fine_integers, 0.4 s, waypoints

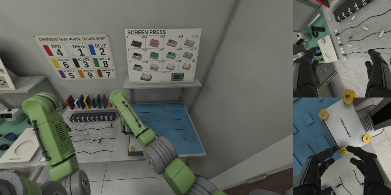R 478 107 117, -9 -20 -98, -93 37 1, 21, tips 18 -18 147, 18 18 146, -18 29 146, -18 -29 147. L 417 505 223, 19 47 -86, -26 -82 -50, 126, tips 18 74 147, 18 -74 146, -18 -74 146, -18 74 147. Base. Camera 116 6 723, 74 3 -68, 4 -100 0
47792,10654,11710,16495,-24446,1770,2078,1829,-1849,14680,1842,1829,14643,-1842,2944,14647,-1842,-2947,14661,41694,50517,22324,-25890,4108,-1656,12610,1842,7407,14657,1842,-7387,14640,-1842,-7427,14649,-1842,7398,14659,0,0,0

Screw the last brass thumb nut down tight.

47561,10667,11501,23572,-19147,1742,2101,1830,-1857,14682,1842,1848,14650,-1842,2967,14652,-1842,-2972,14667,41721,50511,22317,-25881,4106,-1668,12610,1842,7401,14657,1842,-7365,14649,-1842,-7410,14652,-1842,7409,14653,-11,-2,1
